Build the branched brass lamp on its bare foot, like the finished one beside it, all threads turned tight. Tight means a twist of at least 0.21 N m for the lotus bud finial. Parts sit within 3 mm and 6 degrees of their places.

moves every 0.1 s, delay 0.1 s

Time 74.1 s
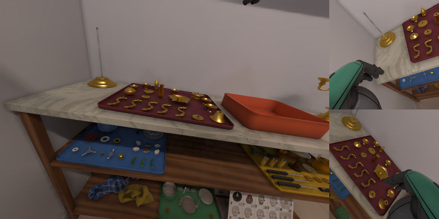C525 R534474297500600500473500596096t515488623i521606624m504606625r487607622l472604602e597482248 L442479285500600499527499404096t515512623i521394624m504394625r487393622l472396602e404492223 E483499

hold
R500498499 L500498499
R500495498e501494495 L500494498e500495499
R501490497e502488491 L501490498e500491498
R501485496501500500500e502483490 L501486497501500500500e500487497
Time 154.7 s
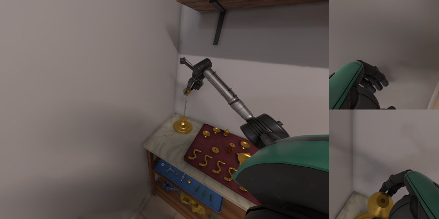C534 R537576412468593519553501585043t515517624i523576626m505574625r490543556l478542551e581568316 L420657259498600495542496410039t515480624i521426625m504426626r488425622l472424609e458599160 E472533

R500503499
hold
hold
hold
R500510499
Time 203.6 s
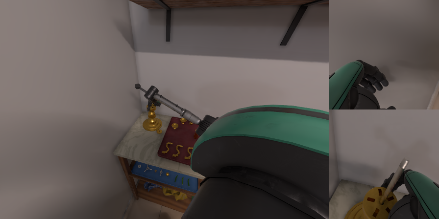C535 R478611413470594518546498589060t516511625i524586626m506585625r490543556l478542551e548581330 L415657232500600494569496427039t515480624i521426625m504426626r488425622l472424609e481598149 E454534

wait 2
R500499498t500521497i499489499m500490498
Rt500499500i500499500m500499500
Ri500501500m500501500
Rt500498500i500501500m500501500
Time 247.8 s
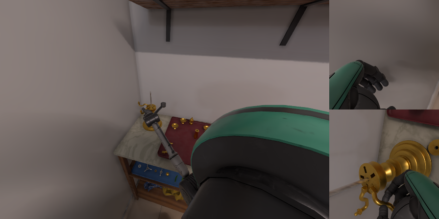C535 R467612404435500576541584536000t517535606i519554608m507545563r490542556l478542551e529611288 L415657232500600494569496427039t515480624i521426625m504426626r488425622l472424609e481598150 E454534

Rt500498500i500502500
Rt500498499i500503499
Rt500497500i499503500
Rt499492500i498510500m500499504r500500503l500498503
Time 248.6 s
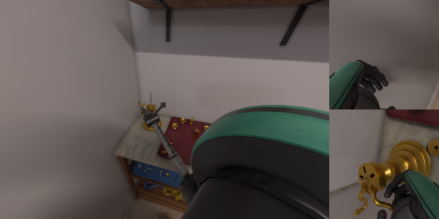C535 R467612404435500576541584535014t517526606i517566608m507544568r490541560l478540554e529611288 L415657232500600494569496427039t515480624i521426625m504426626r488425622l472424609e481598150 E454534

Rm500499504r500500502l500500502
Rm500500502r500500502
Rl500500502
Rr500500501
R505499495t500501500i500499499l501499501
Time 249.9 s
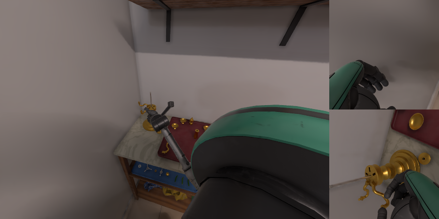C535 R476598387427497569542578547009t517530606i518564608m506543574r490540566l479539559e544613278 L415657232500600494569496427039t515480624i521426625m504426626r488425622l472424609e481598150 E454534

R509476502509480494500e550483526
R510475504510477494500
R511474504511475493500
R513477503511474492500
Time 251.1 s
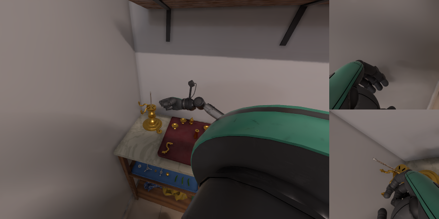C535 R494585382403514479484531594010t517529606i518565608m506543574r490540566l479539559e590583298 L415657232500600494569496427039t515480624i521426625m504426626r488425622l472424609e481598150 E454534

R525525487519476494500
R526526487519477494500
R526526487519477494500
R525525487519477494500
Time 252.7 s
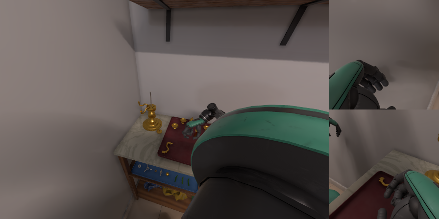C535 R541631357488588454401486501010t517529606i518565608m506543574r490540566l479539559e588582302 L415657232500600494569496427039t515480624i521426625m504426626r488425622l472424609e481598150 E454534

R520521486515482495500
R517517488512485496500
R513513491509488497500
R509509494506492498500
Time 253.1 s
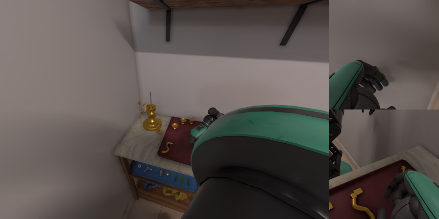C535 R550641352504597474404496472010t517529606i518565608m506543574r490540566l479539559e592581296 L415657232500600494569496427039t515480624i521426625m504426626r488425622l472424609e481598150 E454534

R504504497503496499500
hold
R500500500
hold
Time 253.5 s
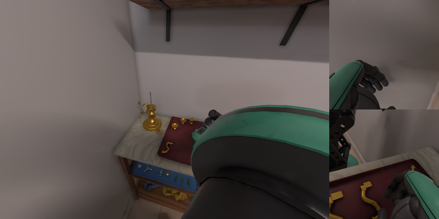C535 R553643350507598480406500465010t517529606i518565608m506543574r490540566l479539559e594581294 L415657232500600494569496427039t515480624i521426625m504426626r488425622l472424609e481598150 E454534

R500501499
R500507493
R500514487
R501517486
R501515490
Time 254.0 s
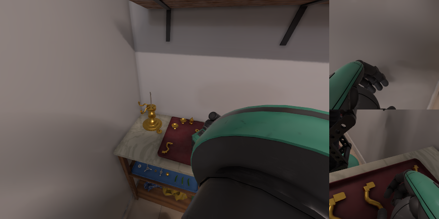C535 R553646347507598480406500465010t517529606i518565608m506543574r490540566l479539559e594582292 L415657232500600494569496427039t515480624i521426625m504426626r488425622l472424609e481598150 E454534

R500513494
R500510498
R500506500
hold
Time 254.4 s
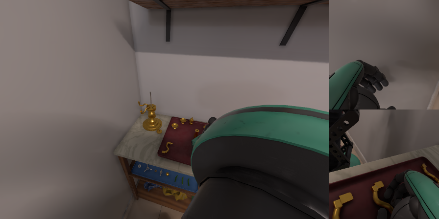C535 R553652345507598480406500465010t517529606i518565608m506543574r490540566l479539559e593584290 L415657232500600494569496427039t515480624i521426625m504426626r488425622l472424609e481598150 E454534

Rt500501500
hold
Rt500503500i501496499
Rt500505500i501494499
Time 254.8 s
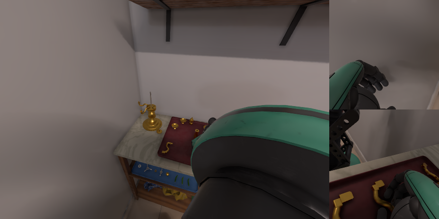C535 R553653345507598480406500465010t518529606i518565608m506543574r490540566l479539559e593584290 L415657232500600494569496427039t515480624i521426625m504426626r488425622l472424609e481598150 E454534

Ri500495500
Ri500495500
Ri500495500
Rt500502500i501495500
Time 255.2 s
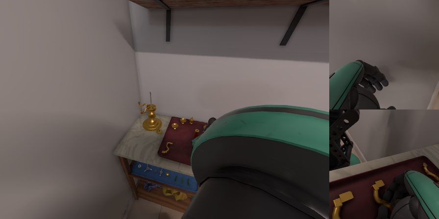C535 R553653345507598480406500465001t518534606i518558608m506543574r490540566l479539559e593584290 L415657232500600494569496427039t515480624i521426625m504426626r488425622l472424609e481598150 E454534

Rt500503500i500499500
Rt500500499i500499499
Rt500502498i501496497m500500498r500500498l500500499
Rt500504497i501494496m500500497r500500497l500500497
Rm500500497r500500497
Rt501506498i501495498m500500497r500500497l501500497
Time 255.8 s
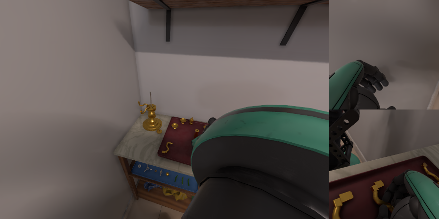C535 R553653345507598480406500465000t518535606i519555607m506543572r490540564l479539558e593584290 L415657232500600494569496427039t515480624i521426625m504426626r488425622l472424609e481598150 E454534

Rm500500497r500500497
Ri501494498m500500497r500500497l501501498
Rm500500497r500500497l500500498
R500499500m500500497l500500498
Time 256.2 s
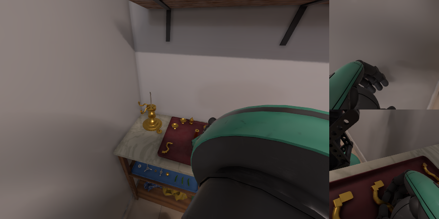C535 R553653345507598480406500465000t518536606i519555608m506544569r490540561l479540555e593584290 L415657232500600494569496427039t515480624i521426625m504426626r488425622l472424609e481598150 E454534

R500495500m500500497r500501497l500500498
R500489500e505494499
R500479500m500501498l500501499
R500471499
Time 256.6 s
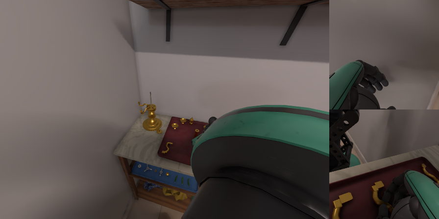C535 R553651345507598480406500465000t518536606i519554608m506544565r490541558l479540552e594583290 L415657232500600494569496427039t515480624i521426625m504426626r488425622l472424609e481598150 E454534

R499465500m500501498r500501499l500501499
R499464500
R500468500
R500476500i501494496r500501499l500501500
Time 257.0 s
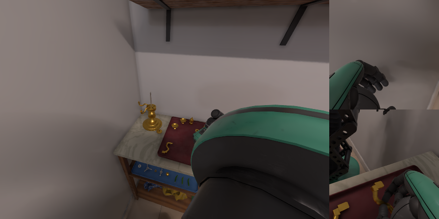C535 R553639345507598481406500465000t518536606i519554608m506545563r490541557l478541551e597580289 L415657232500600494569496427039t515480624i521426625m504426626r488425622l472424609e481598150 E454534

R500488500
R500496500
hold
hold
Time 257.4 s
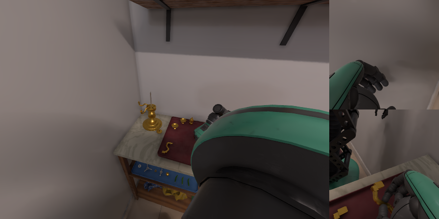C535 R553630345507598480406500465000t518536606i519554608m506545562r490542556l478542551e598579288 L415657232500600494569496427039t515480624i521426625m504426626r488425622l472424609e481598150 E454534

R495498505496504499500
R489495510492508499500
R483493516488513498500
R479492520484516498500
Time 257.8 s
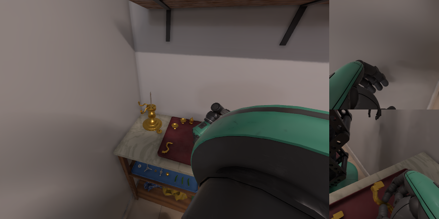C535 R551630347507596474405499470000t518536606i519554608m506545562r490542556l478542551e596578292 L415657232500600494569496427039t515480624i521426625m504426626r488425622l472424609e481598150 E454534

R476490524482519497500e487493534
R475489525481520497500e485492534
R474489525480521497500e483494531
R474490525480521497500e481496528
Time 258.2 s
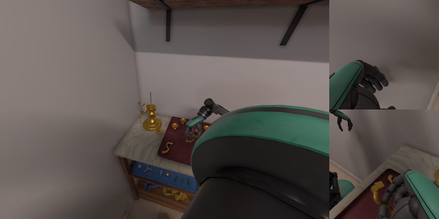C535 R540625356499584446400499500000t518536606i519554608m506545562r490542556l478542551e591576306 L415657232500600494569496427039t515480624i521426625m504426626r488425622l472424609e481598150 E454534

R474490525480522497500
R474489525480522497500
R475490524480521497500
R475490524480521497500
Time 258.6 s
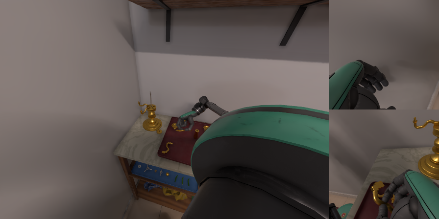C535 R528620366482564425405509530000t518536606i519554608m506545562r490542556l478542551e582576316 L415657232500600494569496427039t515480624i521426625m504426626r488425622l472424609e481598150 E454534

R474490524480522497500
R474490523480522497500
R475491522480521497500
R475490522480521497500
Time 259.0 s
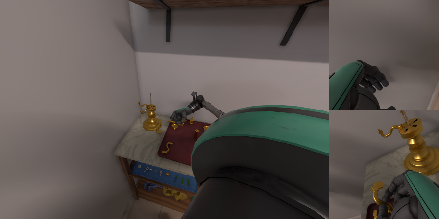C535 R516615375460541418419526552000t518536606i519554608m506545562r490542556l478542551e574577322 L415657232500600494569496427039t515480624i521426625m504426626r488425622l472424609e481598150 E454534

R475490522480521497500
R475490522480522497500
R475489521480522497500
R475489520479521497500
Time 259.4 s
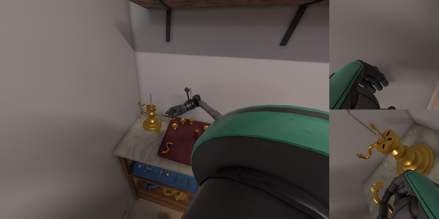C535 R504610385437519425439547564000t518536606i519554608m506545562r490542556l478542551e569578324 L415657232500600494569496427039t515480624i521426625m504426626r488425622l472424609e481598150 E454534

R475490520480521497500e500499501
R476490519481520497500e502498501
R479491516483518498500e502498501
R482492513486515498500
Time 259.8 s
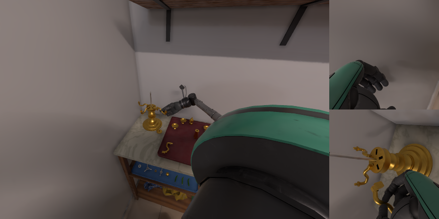C535 R493605394418503443460568561000t518536606i519554608m506545562r490542556l478542551e568578325 L415657232500600494569496427039t515480624i521426625m504426626r488425622l472424609e481598150 E454534

R487494510489511498500
R491496507492508499500
R495497504496505500500
hold
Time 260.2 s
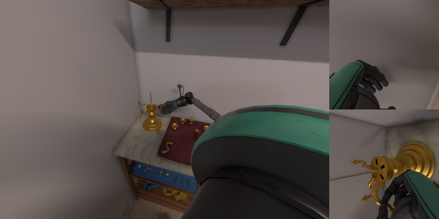C535 R488603399410497456470577556000t518536606i519554608m506545562r490542556l478542551e568578326 L415657232500600494569496427039t515480624i521426625m504426626r488425622l472424609e481598150 E454534

hold
hold
R495502506500500498500
R491505510499500497500
R492505508
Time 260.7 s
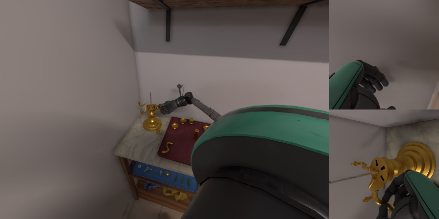C535 R487603399410497457471578556000t518536606i519554608m506545562r490542556l478542551e566578326 L415657232500600494569496427039t515480624i521426625m504426626r488425622l472424609e481598150 E454534

R496504502
R498503499
R499503498
hold
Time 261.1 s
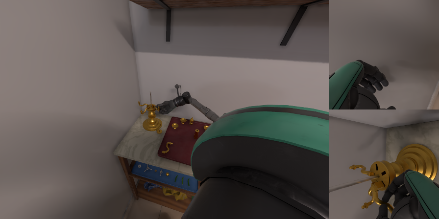C535 R484605401410499457472579555000t518536606i519554608m506545562r490542556l478542551e563578328 L415657232500600494569496427039t515480624i521426625m504426626r488425622l472424609e482598150 E454534

R500502499
R500504500
R500505500
R500503500
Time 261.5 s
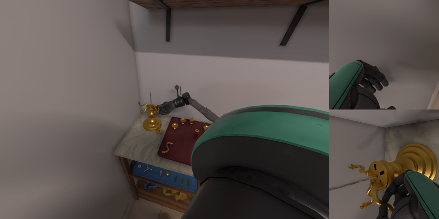C535 R484606401410499457472579555000t518536606i519554608m506545562r490542556l478542551e563578328 L415657232500600494569496427039t515480624i521426625m504426626r488425622l472424609e481598150 E454534

hold
hold
hold
hold
R500505500499500499500
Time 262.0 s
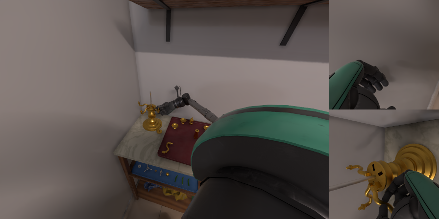C535 R484607401410499457472579555000t518536606i519554608m506545562r490542556l478542551e562579328 L415657232500600494569496427039t515480624i521426625m504426626r488425622l472424609e481598150 E454534

R500509500498500498500
R499510499497501498500
R498507498498504498500
R496505497499509499500
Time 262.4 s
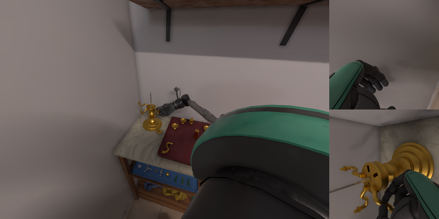C535 R484611401409499458475581553000t518535606i519554608m506545562r490542556l478542551e561579328 L415657232500600494569496427039t515480624i521426625m504426626r488425622l472424609e481598150 E454534

R495502495500514499500
R493502494500517500500
R491501494499517500500
R491501495499518500500
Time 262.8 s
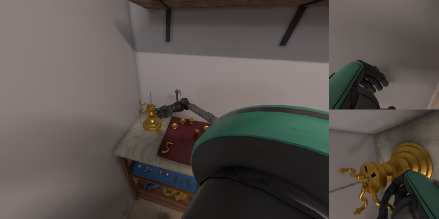C535 R481611400403500477487581557000t518535606i519554608m506545562r490542556l478542551e570580323 L415657232500600494569496427039t515480624i521426625m504426626r488425622l472424609e481598150 E454534

R491501495500518500500
R490501496500519500500e518481500
R490501497500518500500e514472508
R492501497500516501500e508475509
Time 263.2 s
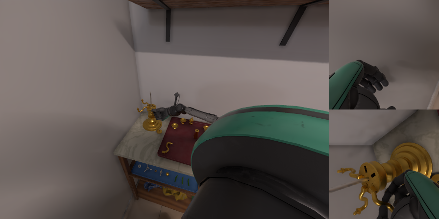C535 R477611400400501504503581558000t518535606i519554608m506545562r490542556l478542551e578576320 L415657232500600494569496427039t515480624i521426625m504426626r488425622l472424609e481598150 E454534

R491501496499513501500e502494502
R489500496499512501500e496519491
R489500497500515500500
R490499498501518500500
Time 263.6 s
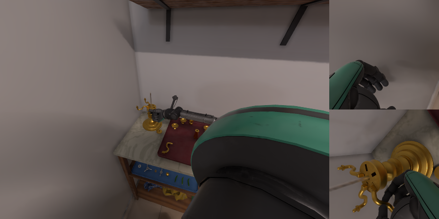C535 R474611400402500521512582557000t518535606i519554608m506545562r490542556l478542551e580573320 L415657232500600494569496427039t515480624i521426625m504426626r488425622l472424609e481598150 E454534

R491499500500519500500e465562465
R490499501500519500500e456556465
R490499501500519500500e450547467
R490499502500519501500e446537470
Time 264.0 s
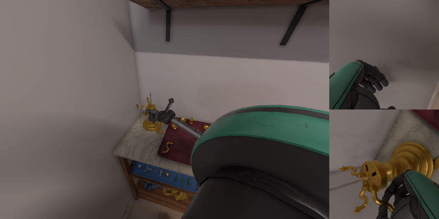C535 R470611401413500548528581551000t518536606i519555608m506545562r490542556l478542551e567596307 L415657232500600494569496427039t515480624i521426625m504426626r488425622l472424609e481598150 E454534

R490499503500519501500e444528472
R491499503500517500500e447520476
R493499502500514500500e456512482
R495500501500510500500e468507487
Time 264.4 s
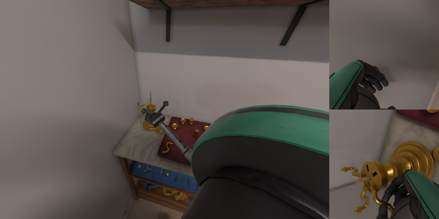C535 R468611403425499567538581544000t518536606i519555608m506545562r490542556l478542551e546609296 L415657232500600494569496427039t515480624i521426625m504426626r488425622l472424609e481598150 E454534

R497500500e482503493
hold
hold
hold
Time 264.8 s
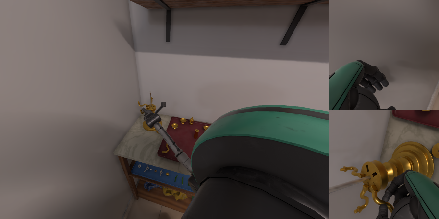C535 R467611403431499573542581540000t518536606i519555608m506545562r490542556l478542551e538610293 L415657232500600494569496427039t515480624i521426625m504426626r488425622l472424609e481598150 E454534

hold
Rt500503499i501496498
Rt500501500i500499500
Rt500499500i500501500
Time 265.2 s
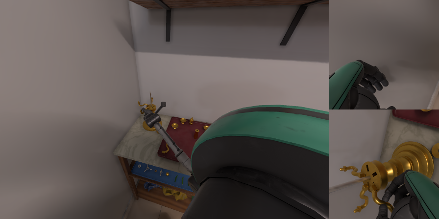C535 R467611403431499573542581540000t518536606i519555608m506545562r490542556l478542551e537610293 L415657232500600494569496427039t515480624i521426625m504426626r488425622l472424609e481598150 E454534

Rt500498500
Rt500497500i500502499
Rt500497500i500502499
Rt500494500i499509499m500499503r500499502l500499501
